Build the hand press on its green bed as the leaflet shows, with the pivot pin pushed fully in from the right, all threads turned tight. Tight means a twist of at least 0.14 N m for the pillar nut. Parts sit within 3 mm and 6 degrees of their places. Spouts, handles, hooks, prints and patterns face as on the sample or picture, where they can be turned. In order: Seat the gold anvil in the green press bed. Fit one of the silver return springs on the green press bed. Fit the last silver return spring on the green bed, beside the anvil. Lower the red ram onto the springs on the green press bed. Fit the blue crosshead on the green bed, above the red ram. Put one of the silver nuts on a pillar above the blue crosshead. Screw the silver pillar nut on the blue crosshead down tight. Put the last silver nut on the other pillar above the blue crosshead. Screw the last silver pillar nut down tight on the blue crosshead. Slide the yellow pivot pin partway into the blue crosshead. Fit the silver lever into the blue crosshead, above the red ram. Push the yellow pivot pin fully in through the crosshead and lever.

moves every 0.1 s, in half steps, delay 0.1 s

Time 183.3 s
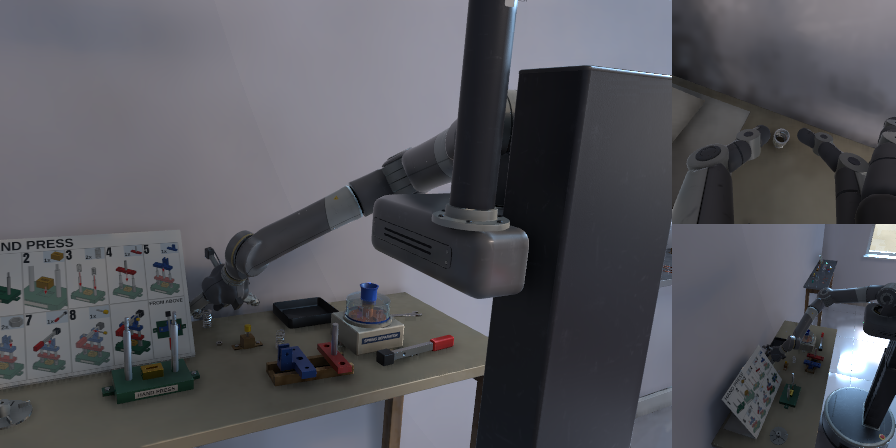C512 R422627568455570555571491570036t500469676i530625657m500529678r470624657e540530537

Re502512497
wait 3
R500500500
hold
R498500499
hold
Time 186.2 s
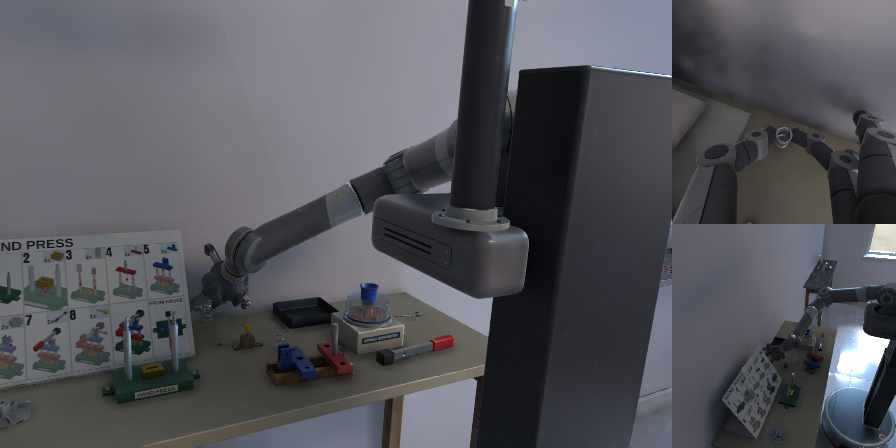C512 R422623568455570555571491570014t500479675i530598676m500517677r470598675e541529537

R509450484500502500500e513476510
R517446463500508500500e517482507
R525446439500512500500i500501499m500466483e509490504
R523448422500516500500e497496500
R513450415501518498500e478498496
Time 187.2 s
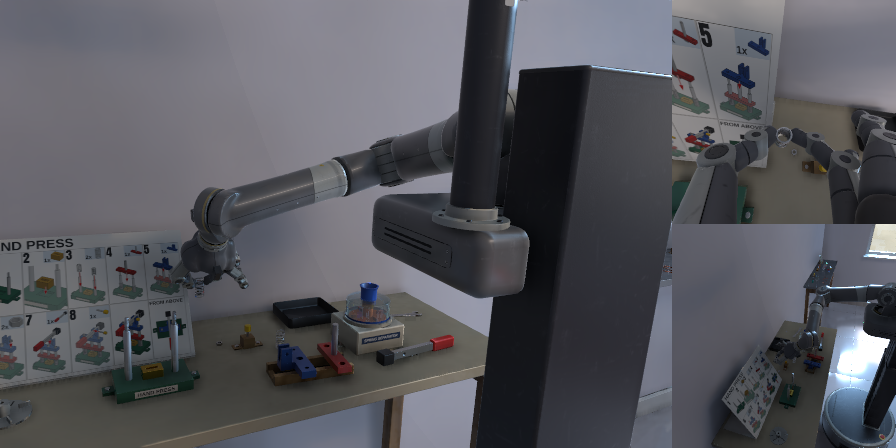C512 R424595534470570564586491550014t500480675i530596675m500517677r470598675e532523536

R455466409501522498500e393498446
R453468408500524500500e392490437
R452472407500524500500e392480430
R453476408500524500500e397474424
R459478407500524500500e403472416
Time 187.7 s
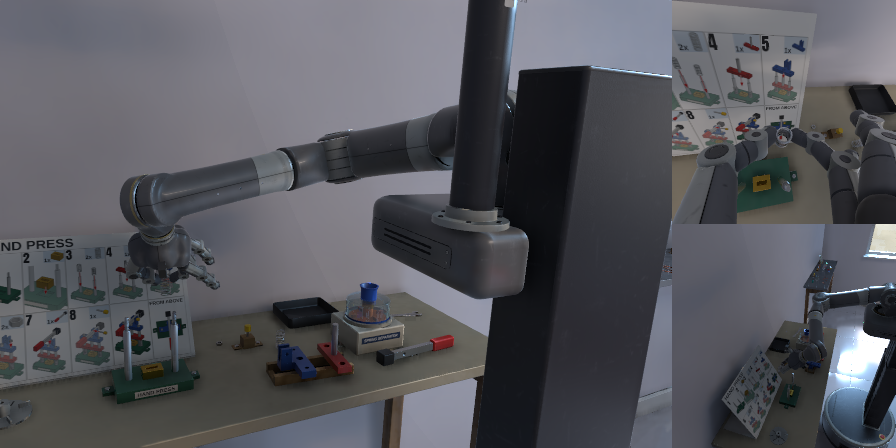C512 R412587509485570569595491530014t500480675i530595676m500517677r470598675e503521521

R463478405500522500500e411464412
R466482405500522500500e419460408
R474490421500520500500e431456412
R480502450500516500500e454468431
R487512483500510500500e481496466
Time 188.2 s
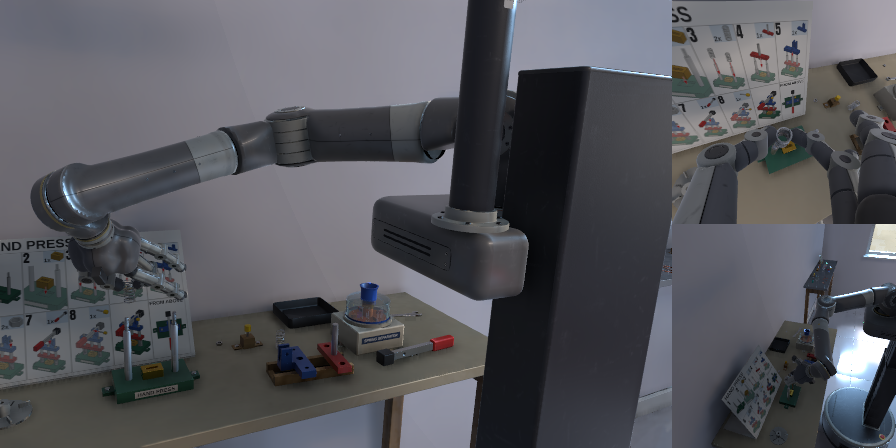C512 R402583485501570572599491508014t500480675i530595676m500517677r470598675e478509494

R497522508e496514492
R501518516e504514505
R500506510
hold
hold
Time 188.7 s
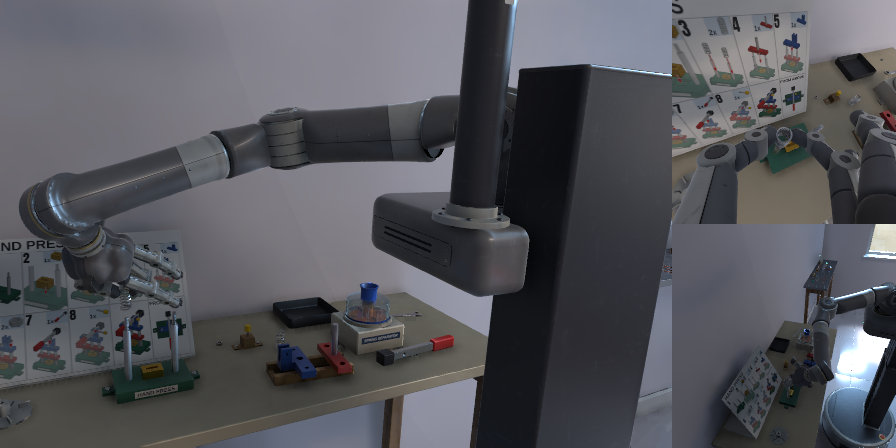C512 R402586487502570571599491506014t500480675i530595676m500517677r470598675e478512493

hold
R502500501
hold
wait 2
R503502500499500504500
R504506498500500507500
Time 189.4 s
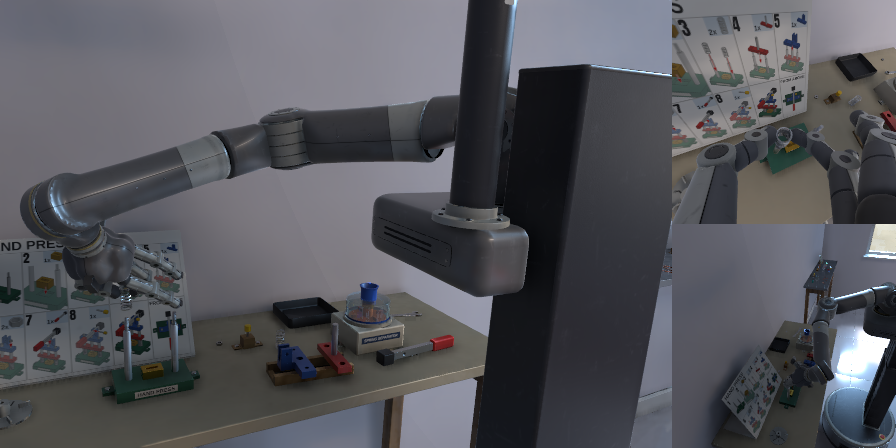C512 R402587487502570571599491506014t500480675i530595676m500517677r470598675e478512493

R503514500501500506500
R501524498
R500532500
R500536500e502528497
R500538500e500536493
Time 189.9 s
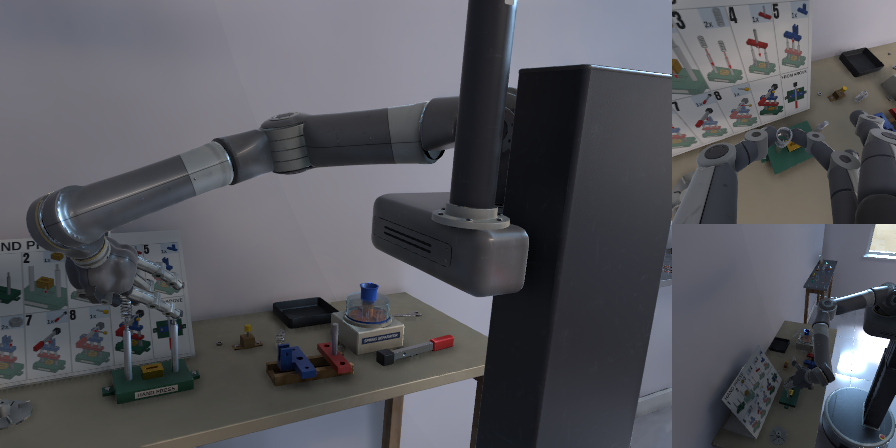C512 R402593487500570571600494506014t500480675i530595676m500517677r470598675e478516493

R500544500
R500552500
R503562500
R501566498e502544484
R500568500e505546484
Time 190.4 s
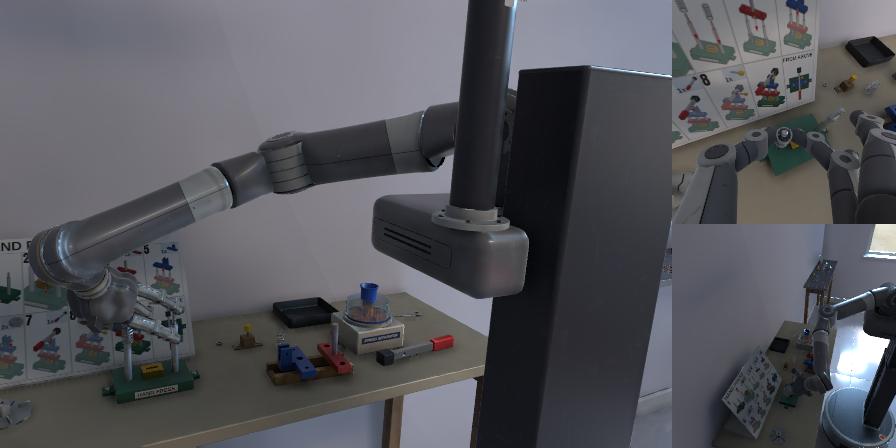C512 R402606487500570572600494506014t500480675i530595676m500517677r470598675e478524491

R500562500e505538484
R502552501e504532485
R503538500
R501524498
R500510500
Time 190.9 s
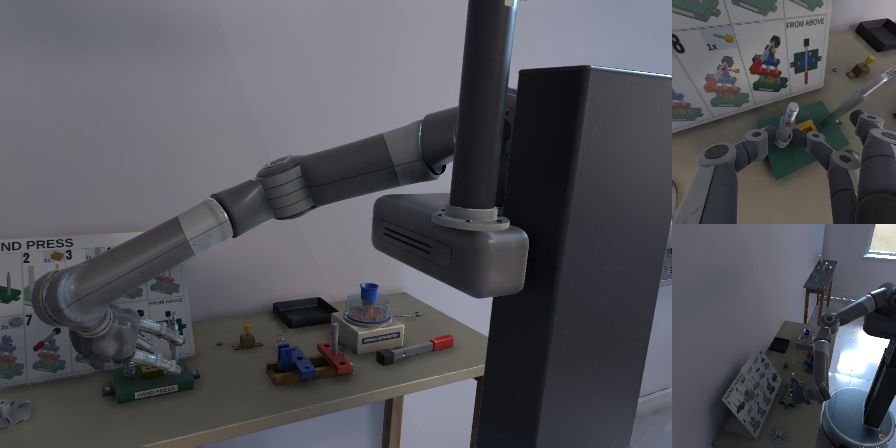C512 R402621487500570572600494506014t500480675i530595676m500517677r470598675e479534486

R500504500
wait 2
Rt500518493m500475489
Rt500506498m500491497
Rt500499500m500501500
Rt500498500m500502500
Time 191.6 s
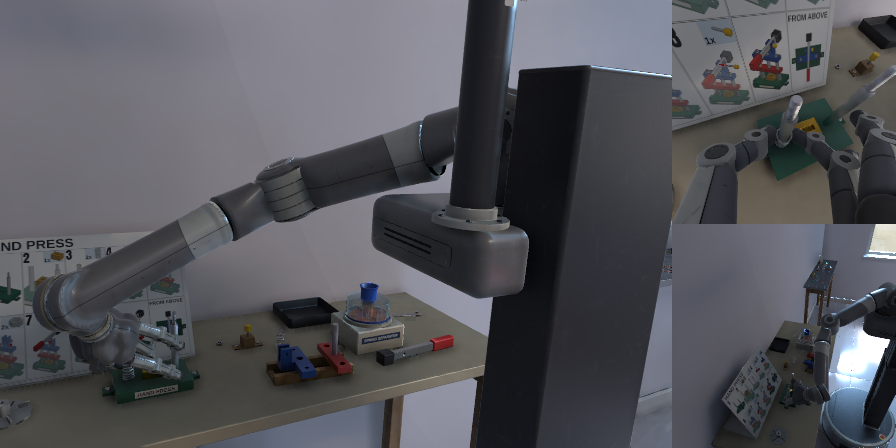C512 R402623487499570571600494506016t500479675i530595676m500518677r470598675e479534485

Rt500497500m500502500
Rt500496500m500503500
Rt500491500i500514493m500509500r500513492
Rt500493500i500520489m500508500r500519488
Ri500522486r500520487
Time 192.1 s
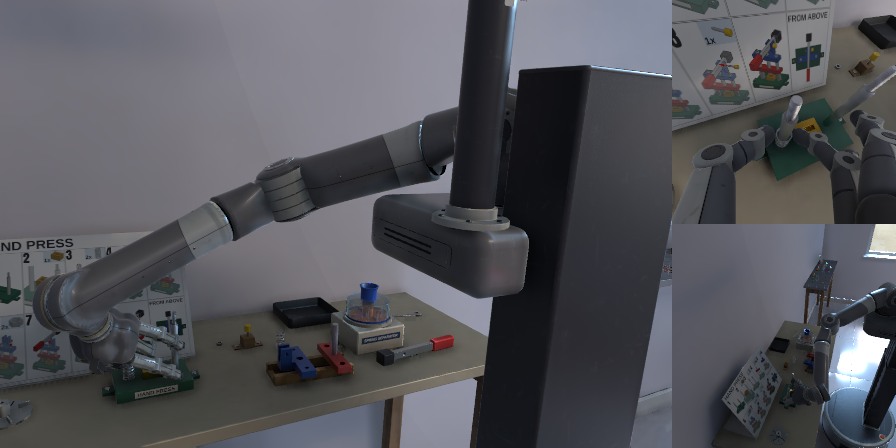C512 R402623487499570571600494506025t500474675i530597675m500523678r470600675e479534485

Ri500516489r500514490
Ri500512491r500509492
Rr500506495
Ri500504497r500504496
hold
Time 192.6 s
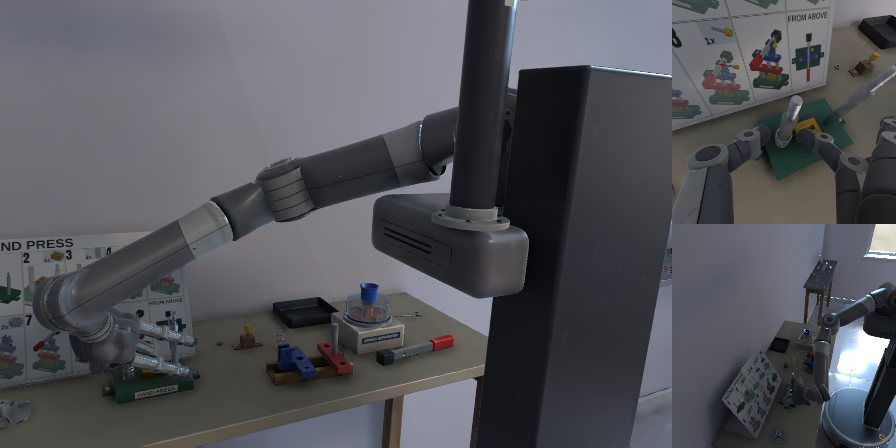C512 R402623487499570571600494506036t500469675i530624658m500529678r470621661e479534485

Rr500504496
Rr500505496
Ri500502498
R501500498
R502492487r500501499
R502482474
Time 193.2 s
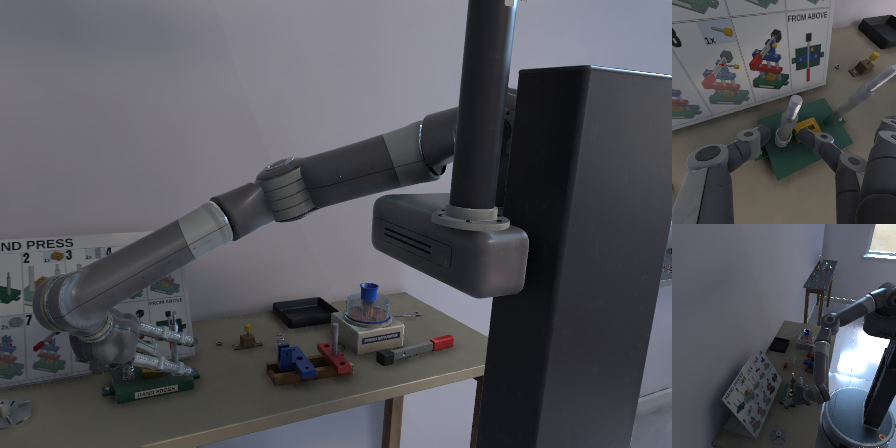C512 R402622486499570571600494506036t500469675i530623659m500529678r470625656e479534485

R502478467i500503497
R504476468
R513472470
R525466473500498500500
R551464498500492500500e520476557
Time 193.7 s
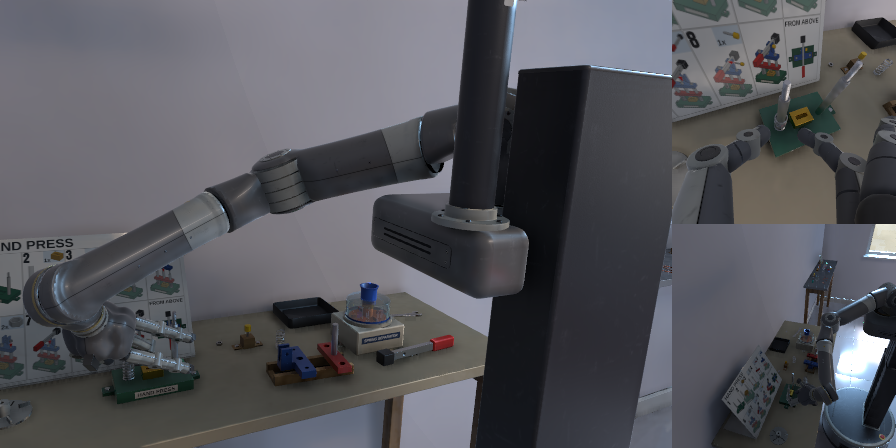C512 R404616478499570571600495507036t500469675i530622659m500529678r470625657e477530484

R577464524501488498500e537474585
R590466539500488497500e547466592
R593466542500488497500e550460587
R590472547501488496500e558468583
R587480557502488497500e568474583
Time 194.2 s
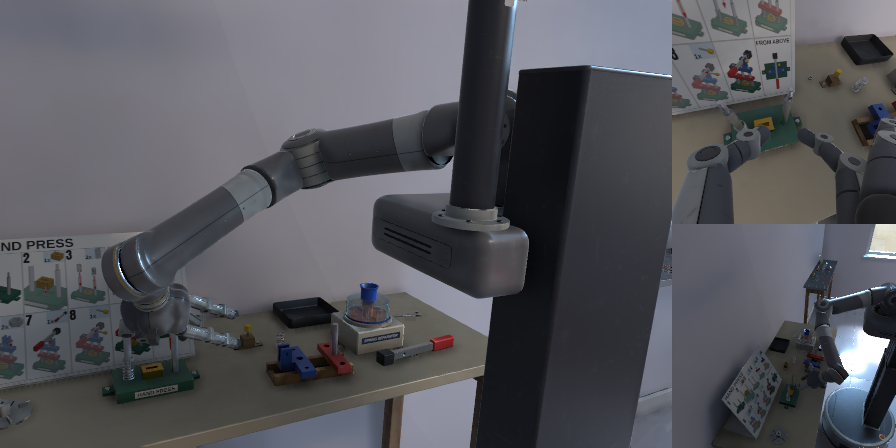C512 R426606484490570570598494519036t500469675i530622659m500529678r470625657e488522506

R579488571501488498500e581484582
R574496582501488496500e592496578
R566500586501488496500e601502572
R560506587501488498500e607500567
R561508585501486498500e612498558
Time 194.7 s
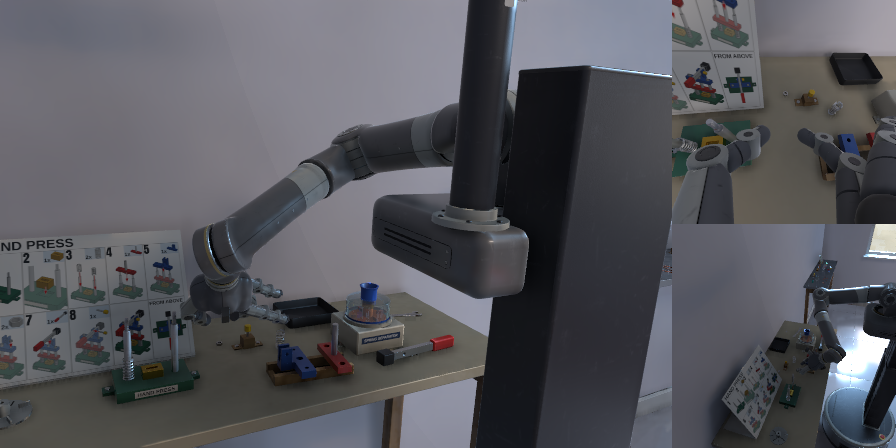C512 R446604505482570569594492532036t500469675i530622659m500529678r470625657e512519528

R563510584501486498500e615492550
R565512580501488498500e609482541
R568514580501488498500e611472535
R569516578500486500500e611462528
R568520573500486500500e601462518
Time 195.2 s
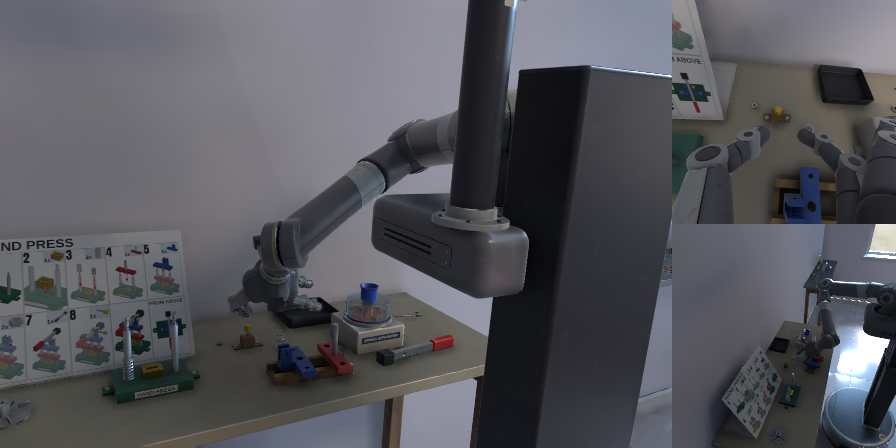C512 R463608528474570567589491544036t500469675i530622659m500529678r470625657e543515541

R550528560501490498500e573480509
R528536546498494499500
R507538530
R499530519500500500500
R498516506
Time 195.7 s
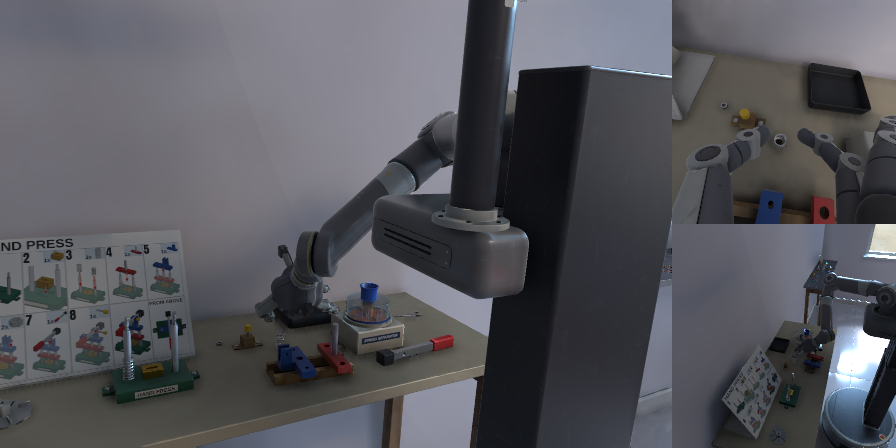C512 R472616541470570564586491550036t500469675i530622659m500529678r470625657e559510543

R499504502
hold
hold
R500500500
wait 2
R500514497
R500526497
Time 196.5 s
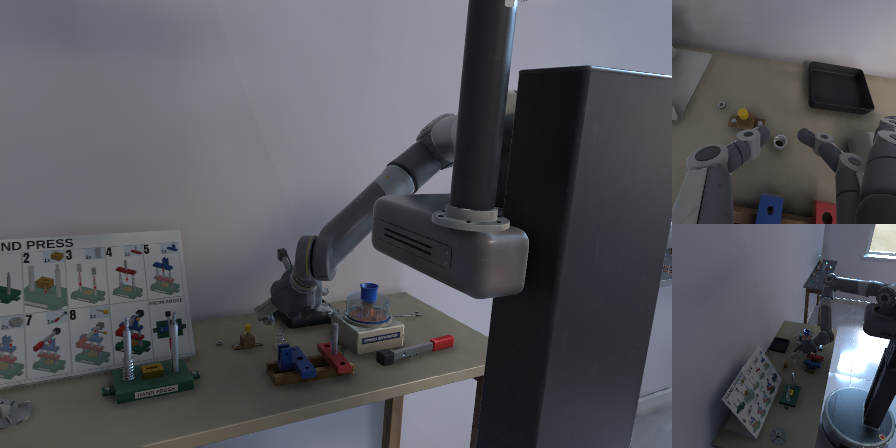C512 R472618542470570565586491550036t500469675i530622659m500529678r470625657e559512543

R500530500
R500530500
R501528498
R500522500
R500518500
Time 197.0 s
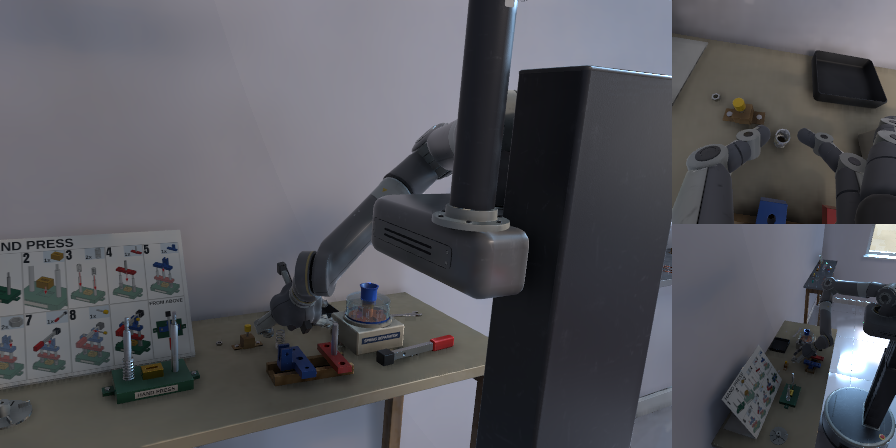C512 R472626541470570565586491550036t500469675i530622659m500529678r470625657e557517542

R501516498
hold
hold
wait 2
Rt500503500i500502498m500497500
Rt500511500m500489500
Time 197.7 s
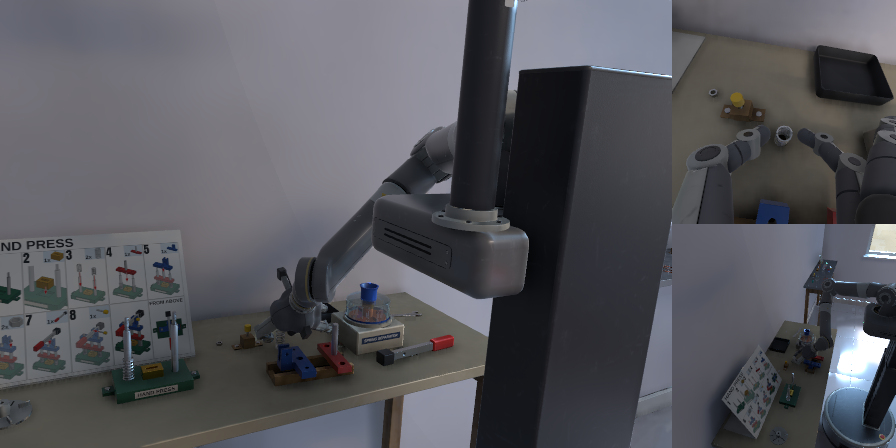C512 R472628541470570565586491550036t500469675i530622659m500529678r470625657e556519542

hold
Rt500502500m500497500r500499501
Rt500511497i500501499m500483494r500496504
Rt500521491i500498502m500468484r500493506
Rt500529486i500494505m500458476r500492507
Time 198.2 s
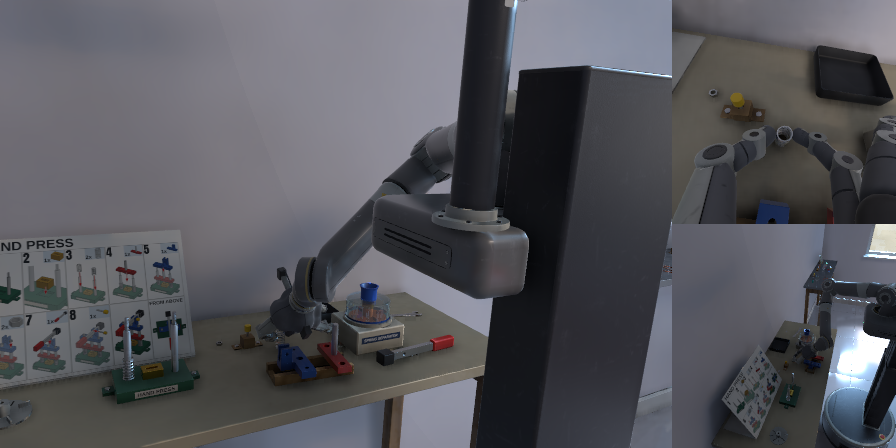C512 R472628541470570565586491550019t500477675i530621660m500520677r470624657e556519542

Ri500492506m500461478r500490508
Rt500527487i500492506m500460478r500493505
Ri500493505r500494505
Ri500493504r500496503
Ri500494504r500496503
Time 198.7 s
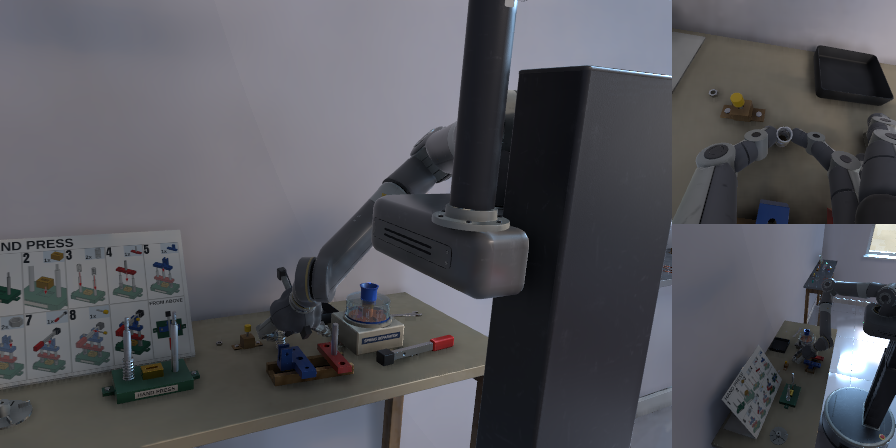C512 R472628541470570565586491550014t500480674i530611668m500518677r470611668e556519542

Ri500495503r500497502
Ri500494503
R502496501i500496502
R502484501i500496502
R500470500i500496502
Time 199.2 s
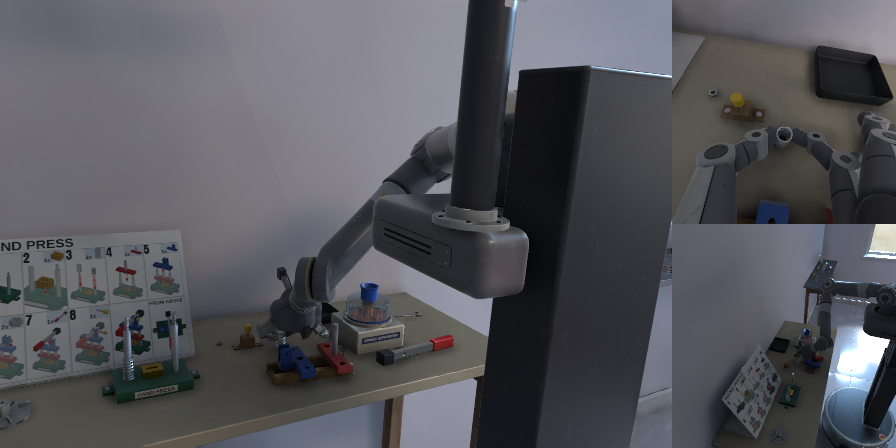C512 R472628541470570565586491550014t500480674i530602673m500518677r470606671e556519542

R498460499e510480503
R497454498
R488446489500496500500i500497501
R475440474501490498500
R458438456501484498500
